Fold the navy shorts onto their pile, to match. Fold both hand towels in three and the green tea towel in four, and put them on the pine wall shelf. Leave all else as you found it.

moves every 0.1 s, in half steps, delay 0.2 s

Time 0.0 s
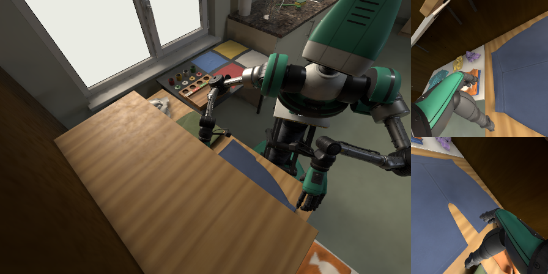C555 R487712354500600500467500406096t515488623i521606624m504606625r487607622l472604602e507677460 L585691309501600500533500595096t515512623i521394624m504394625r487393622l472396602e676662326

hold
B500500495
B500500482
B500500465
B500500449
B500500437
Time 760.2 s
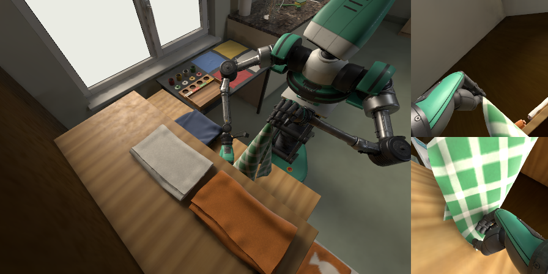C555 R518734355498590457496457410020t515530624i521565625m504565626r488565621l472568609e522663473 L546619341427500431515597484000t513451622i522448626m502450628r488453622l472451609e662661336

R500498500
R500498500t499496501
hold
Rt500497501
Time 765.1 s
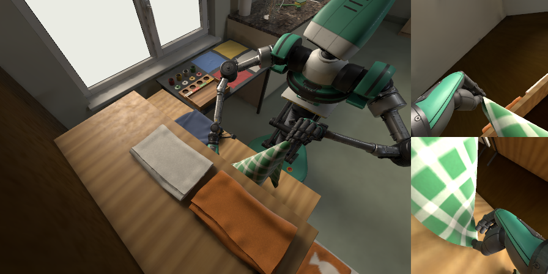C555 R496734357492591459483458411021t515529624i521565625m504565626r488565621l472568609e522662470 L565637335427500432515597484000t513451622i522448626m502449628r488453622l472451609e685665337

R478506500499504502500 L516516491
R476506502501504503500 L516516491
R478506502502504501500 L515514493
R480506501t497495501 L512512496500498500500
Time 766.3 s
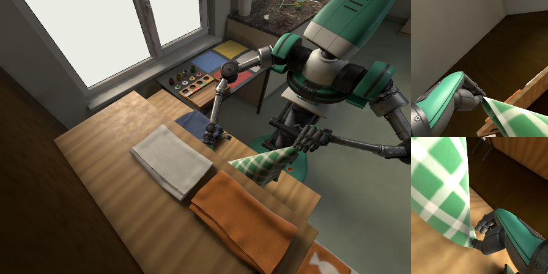C555 R488734357490591459480458412020t515530624i521565625m504565626r488565621l472568609e523663468 L571642332428500431515598484000t513451622i522448626m502449628r488453622l472451609e692665339

Rt497493501 L498500499
hold
hold
L498500499
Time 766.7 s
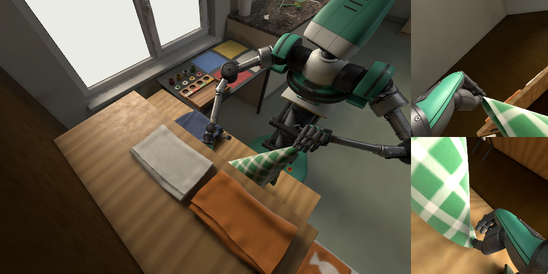C555 R488734357490591459480458412020t515530624i521565625m504565626r488565621l472568609e523663468 L571642332428500431515598484000t513451622i522448626m502449628r488453622l472451609e692665339

hold
hold
L498500499
hold
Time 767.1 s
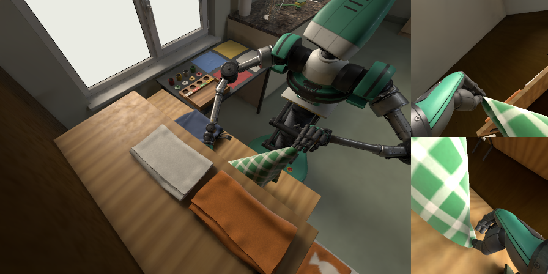C555 R488734357490591459480458412021t515529624i521565625m504565626r488565621l472568609e523663468 L571642332428500431515598484000t513451622i522448626m502449628r488453622l472451609e692665339

Rt497492501
hold
hold
hold
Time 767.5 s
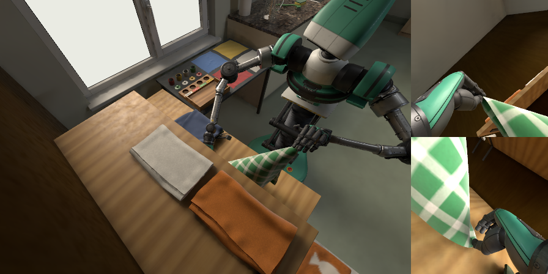C555 R488734357490591459480458412021t515529624i521565625m504565626r488565621l472568609e523663468 L571642332428500431515598484000t513451622i522448626m502449628r488453622l472451609e692665339

hold
hold
hold
hold
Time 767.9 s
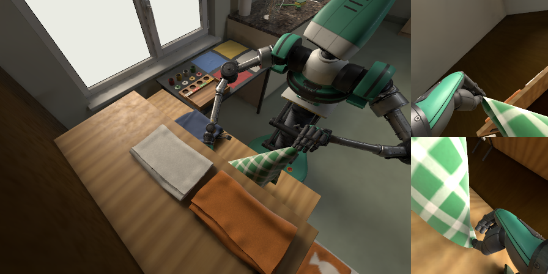C555 R488734357490591459480458412021t515529625i521565625m504565626r488565621l472568609e523663468 L571642332428500431515598484000t513451622i522448626m502449628r488453622l472451609e692665339

hold
Rt498492500
hold
hold
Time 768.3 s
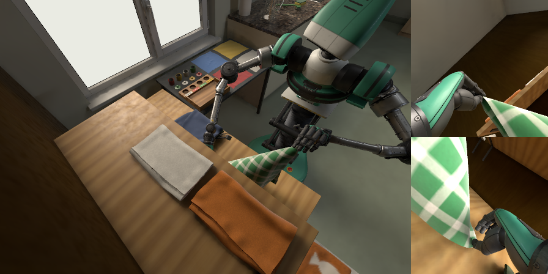C555 R488734357490591459480458412021t515529624i521565625m504565626r488565621l472568609e523663468 L571642332428500431515598484000t513451622i522448626m502449628r488453622l472451609e692665339

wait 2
Rt498493502
R498504499 L498500499
R497504497 L495500496 B498500500
R492506493 L490500492 B494500500
R486508491t497494501 L485500488 B491500501
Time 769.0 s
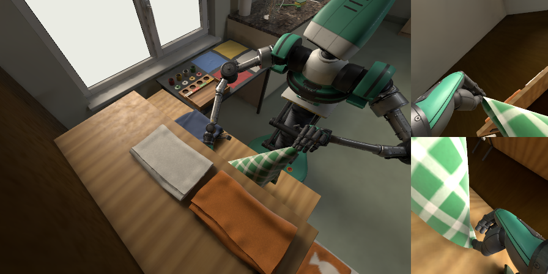C555 R488734357490591459480458412022t515528624i521565625m504565626r488565621l472568609e523663468 L571642332428500431515598484000t513451622i522448626m502449628r488453622l472451609e692665339

R481508487t497495501 L484498485 B489500501
R478508483t498494501 L479498482500502500500 B487500501
R477508481500502500500 L476500478e482496496 B485500501
R477508481t498494501 L476500478 B485500502
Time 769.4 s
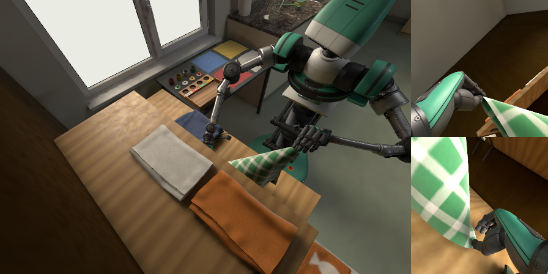C555 R488734357490591459480458411021t515529624i521565625m504565626r488565621l472568609e527663466 L571642332427500431515598484000t513451622i522448626m502449628r488453622l472451609e693666342

R477508481 L477500481 B485500501
R478508483 L479500482 B486500501
R482508485t499495501 L483500483 B488500501
R485508488 L486500486 B491500501
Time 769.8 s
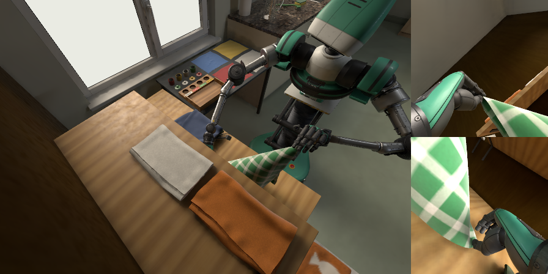C555 R488733357490591459480458412021t515529624i521565625m504565626r488565621l472568609e534665464 L571642332427500431515598484000t513451622i522448626m502449628r488453622l472451609e693666346

R490508492 L488502491 B494500500
R495508496 L493500495
hold
R498508499
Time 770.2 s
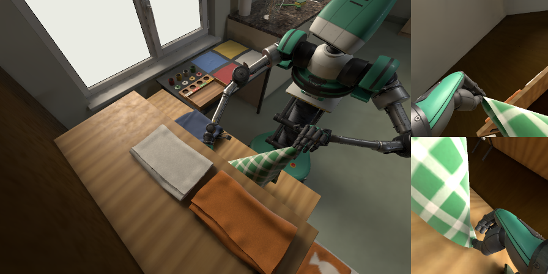C555 R488733357490591459480458412020t515530624i521565625m504565626r488565621l472568609e538666462 L571642332427500431515597484000t513451622i522448626m502450628r488453622l472451609e694666348

Rt499494501
hold
hold
R498502499t499493501
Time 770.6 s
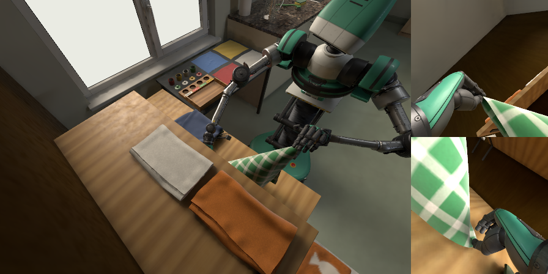C555 R488733357490591459480458412021t515529624i521565625m504565626r488565621l472568609e538666462 L571642332427500431515597484000t513451622i522448626m502449628r488453622l472451609e694666348

hold
hold
R500502500
Rt498495501
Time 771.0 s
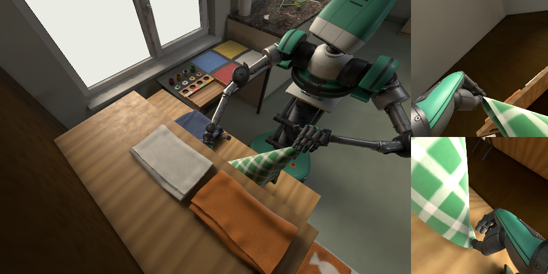C555 R488733357490591459480458412022t516528624i521565625m504565626r488565621l472568609e538665462 L571642332427500431515597484000t513451622i522448626m502449628r488453622l472451609e694666348

hold
hold
Rt498496501
hold
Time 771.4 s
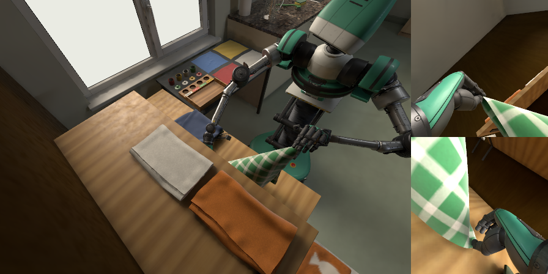C555 R488733357490591459480458412022t515528625i521565625m504565626r488565621l472568609e538665462 L571642332427500431515597484000t513451622i522448626m502449628r488453622l472451609e694666348

hold
hold
Rt498496500
hold
Rt498497500
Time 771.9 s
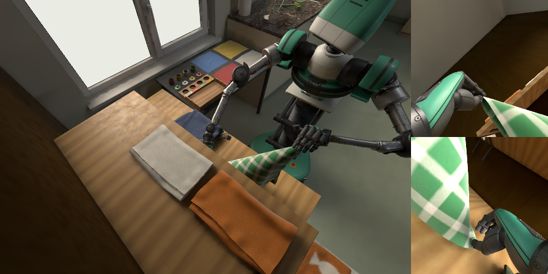C555 R488733357490591459480458412022t515528624i521565625m504565626r488565621l472568609e538665462 L571642332427500431515597484000t513451622i522448626m502449628r488453622l472451609e694666348

L499500502
L502500507
L503500514
L508500520
L507500526
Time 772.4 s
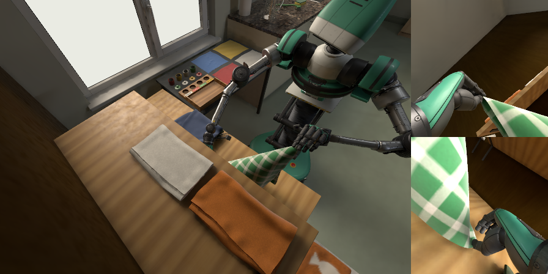C555 R488733357490591459480458412022t515528624i521565625m504565626r488565621l472568609e538665462 L571642334427500431515598484000t513451622i522448626m502449628r488453622l472451609e694667348

L510500531
Rt498498501 L510502536
L509502538
L508502537
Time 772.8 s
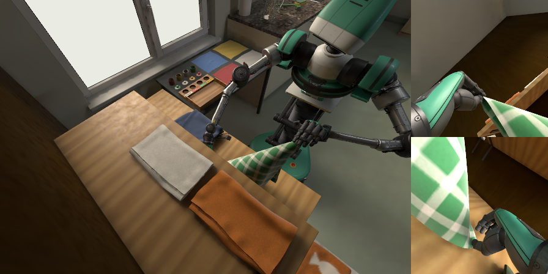C555 R488733357490591459480458412021t515528624i521565625m504565626r488565621l472568609e538666462 L573642340427500431515598484000t513451622i522448626m502449628r488453622l472451609e695667348

L508500537
Rt499497500 L508502537
L508502537e496502500
L506502536e494502500
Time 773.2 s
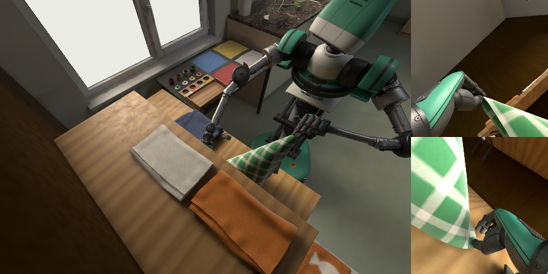C555 R488733357490591459480458412021t515529625i521565625m504565626r488565621l472568609e538665462 L575643347428500431515598484000t513451622i522448626m502449628r488453622l472451609e695669349

L506502536e492504499
L506504536
L505502538
L505502538
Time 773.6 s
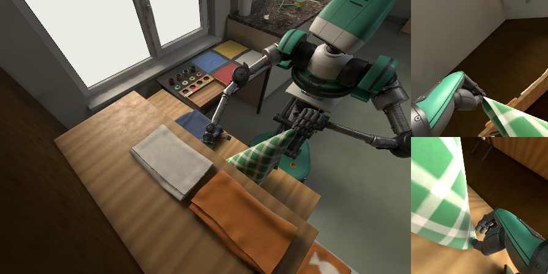C555 R488733357490591459480458412021t515529624i521565625m504565626r488565621l472568609e537666462 L576643355427500431515598484000t513451622i522448626m502449628r488453622l472451609e693670349

L505504538
L503504537
L503504537
Rt499497501 L503504537
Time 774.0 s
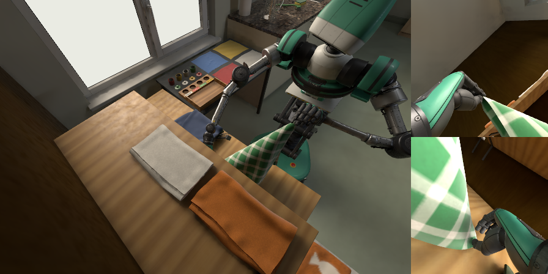C555 R488733357490591459480458412021t515529624i521565625m504565626r488565621l472568609e537666462 L577644363428500431515598484000t513451622i522448626m502449628r488453622l472451609e691673349

L503504537
L501504537
L500504539
L499504538e474510505
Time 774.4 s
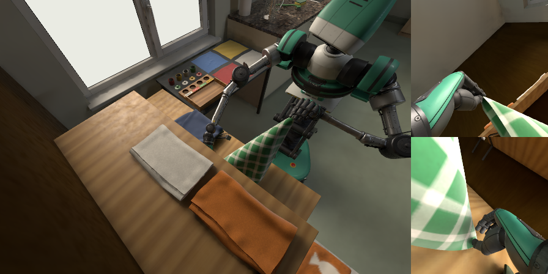C555 R488733357490591459480458412021t515529625i521565625m504565626r488565621l472568609e537666462 L578645370428500431515598484000t513451622i522448626m502449628r488453622l472451609e687676350

L499506538
R500502500t500496500 L499504536
L501506532
L498504527
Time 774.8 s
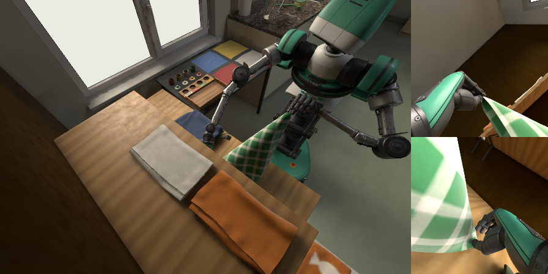C555 R488733357490591459480458412021t515529625i521565625m504565626r488565621l472568609e538665462 L578646378428500431515598484000t513451622i522448626m502449628r488453622l472451609e682679352

L499502521
L499502515
Rt499497501
hold
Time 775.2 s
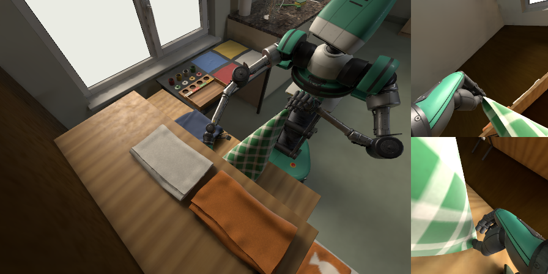C555 R488733357490591459480458412021t515529624i521565625m504565626r488565621l472568609e538666462 L578647382428500431515598484000t513451622i522448626m502449628r488453622l472451609e679681353

hold
hold
hold
hold
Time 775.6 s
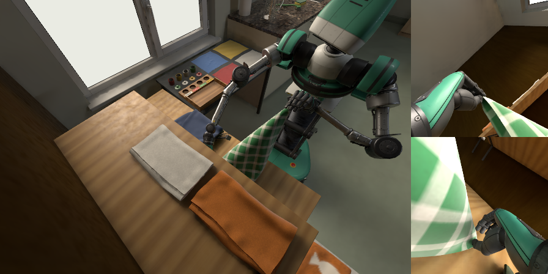C555 R488733357490591459480458412021t515529624i521565625m504565626r488565621l472568609e538666462 L578647383428500431515598484000t513451622i522448626m502449628r488453622l472451609e679681353

hold
hold
hold
hold
